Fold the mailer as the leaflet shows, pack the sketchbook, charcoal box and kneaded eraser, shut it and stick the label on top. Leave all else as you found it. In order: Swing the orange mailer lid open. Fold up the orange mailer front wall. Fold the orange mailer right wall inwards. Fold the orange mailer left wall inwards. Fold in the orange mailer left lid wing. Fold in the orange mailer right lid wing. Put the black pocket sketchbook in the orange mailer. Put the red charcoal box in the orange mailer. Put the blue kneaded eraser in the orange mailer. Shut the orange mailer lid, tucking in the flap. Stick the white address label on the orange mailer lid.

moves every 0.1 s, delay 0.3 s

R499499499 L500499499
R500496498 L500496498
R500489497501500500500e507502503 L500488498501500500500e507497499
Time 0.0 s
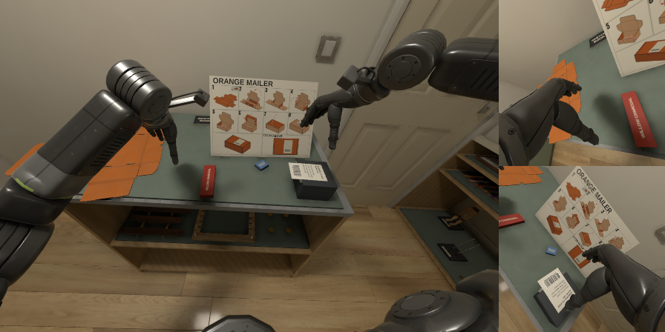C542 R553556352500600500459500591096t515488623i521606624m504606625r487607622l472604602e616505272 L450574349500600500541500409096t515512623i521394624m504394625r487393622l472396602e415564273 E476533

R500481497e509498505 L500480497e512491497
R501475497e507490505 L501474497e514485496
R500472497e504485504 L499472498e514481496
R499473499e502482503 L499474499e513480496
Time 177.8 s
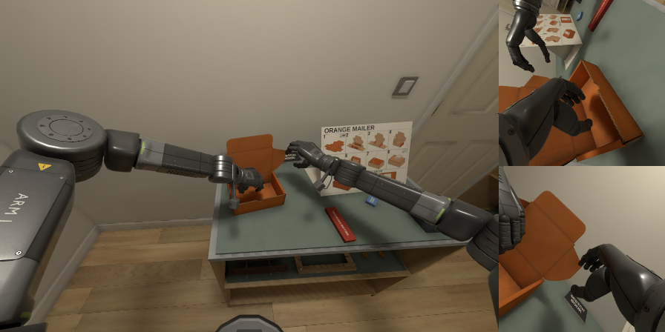C540 R546601387467574558453433558044t515517624i521576625m504576625r488577621l472579609e619569283 L501628363489593536404500473044t515483624i521423625m504424626r488423621l472421609e424541310 E500538

R503493510483505503500 L499517499
R503491510485505502500 L499507499
R503493509486504502500 Li500499501
R503494510488503501500e458450517
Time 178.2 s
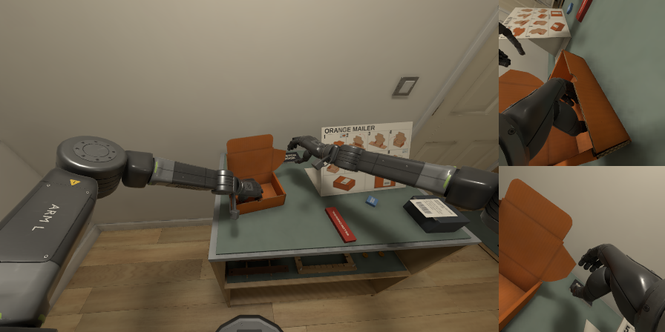C540 R547599391466585541464448578044t515517624i521576625m504576625r488577621l472579609e613547291 L501640364490593536404501473043t515483624i521425625m504424626r488423621l472421609e425551311 E500538

R502494509490502500500e470472511 Li501498501
R500497505492501500500e483489507
R500499504492502501500e491498504
R500499504493502501500e493501504 Li501497501
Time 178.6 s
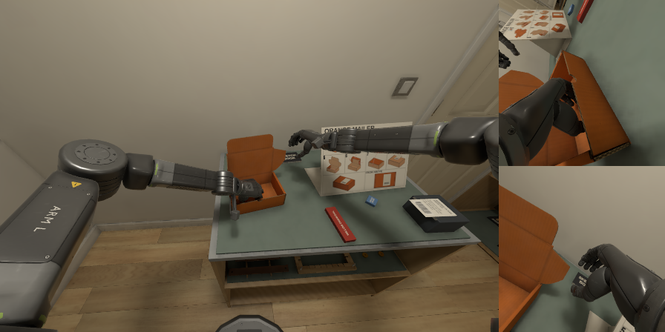C539 R549596395466590527468462587044t515517624i521576625m504576625r488577621l472579609e599527298 L502640364491593537404502473043t515483624i520425625m504424626r488423621l472421609e425552311 E500538

R499499505492502500500e490501506
R494501505488501501500e484502509 Li502496501
R491505504484502501500e478505513
R490507503482502501500e475508514
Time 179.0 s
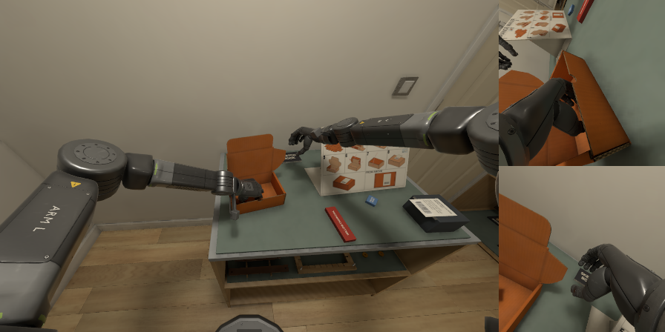C540 R548596397466592517470472591044t515517624i521576625m504576625r488577621l472579609e594527300 L501640364491593537404502473043t515483624i520426625m504424626r488423621l472421609e424552311 E500538

R490508501482502501500e476513515 Li502495501
R492511498488501501500e487513508
R494516494e500511503 Li501495501
R496518493e505508500
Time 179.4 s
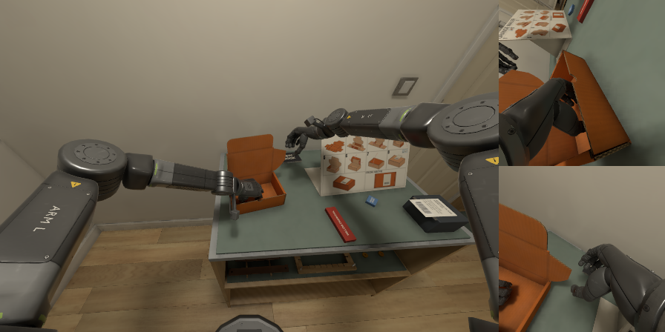C539 R545600398464593494473496596044t515517624i521576625m504576625r488577621l472579609e584531306 L501640365492593537404502473043t515483624i521425625m504424626r488423621l472421609e425552311 E500538

R497516494e505507500
R500513489501501500500 Li501495501
R503507482503501501500
R504502479504501501500
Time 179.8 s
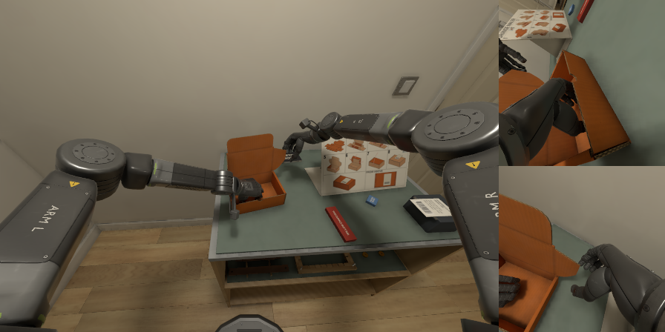C540 R543606396464593490473499596044t515517624i521576625m504576625r488577621l472579609e585533307 L501640364491593537404502473043t515483624i521424625m504424626r488423621l472421609e424552311 E500538

R504503478504502501500 Li501494501
R501505478505502502500
R498505478507503502500
R494505478509504503500i500497500
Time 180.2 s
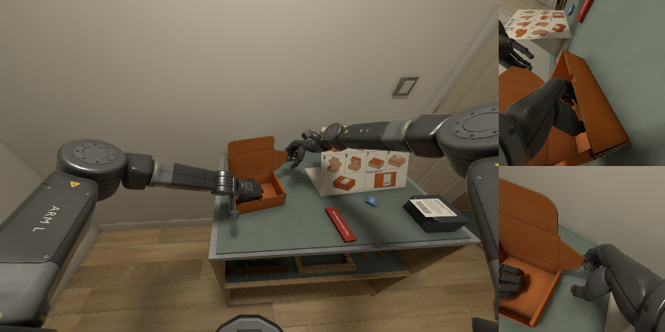C540 R544609389463593495475495597044t515517624i521577625m504576625r488577621l472579609e591531304 L501640364492593537404502473043t515483624i521425625m504424626r488423621l472421609e424552311 E500538

R490504479510504504500
R485502483509503504500i501496500e516511493
R482501488508503505500 Li502493501
R480500492507503505500i501497500
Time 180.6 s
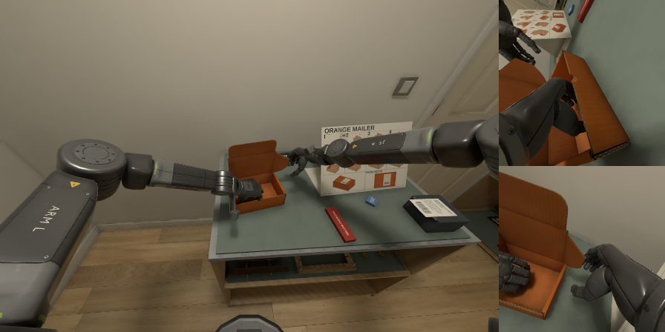C540 R543611380459591508481482597045t515517624i521578625m504576625r488577621l472579609e599529298 L501640364492593537404502473043t515483624i521425625m504424626r488423621l472421609e424552311 E500538

R478499496507503505500e508522500
R478499500506503505500e505526502 Li502492501e503503501
R479500502505503506500i501501500e503528503
R480501504504503506500e500528504
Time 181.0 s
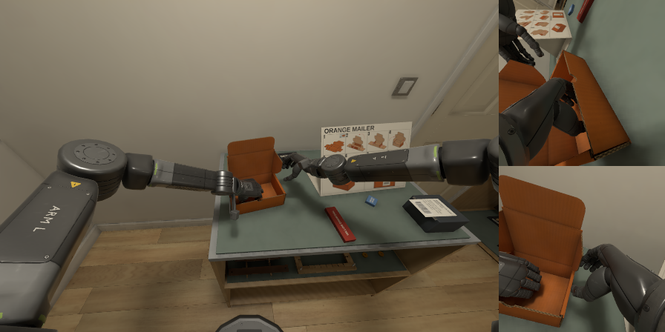C539 R535612376454586522488470594043t515517624i521574625m504576625r488577621l472579609e606535296 L501640365491593537404502473043t515483624i521425625m504424626r488423621l472421609e424552311 E500538

R481502506504503505500i500503500e497527505 Li501492501
R481502509503502505500e494522506
R483503512502501504500i500504500e490517508
R485503515502501503500e486511510
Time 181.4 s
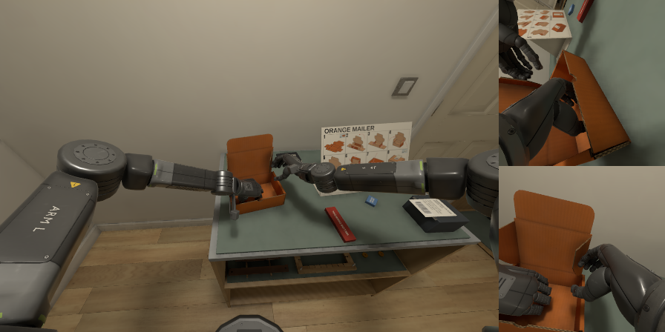C539 R525612378448579531496461592043t515517624i521573625m504576625r488577621l472579609e606549298 L501640365491593537404502473044t515483624i521424625m504424626r488423621l472421609e424552311 E500538

R488503515501500501500e485505510
R499500503499499499500i501503501e497497502
R512496488498499497500
R520493481498499496500
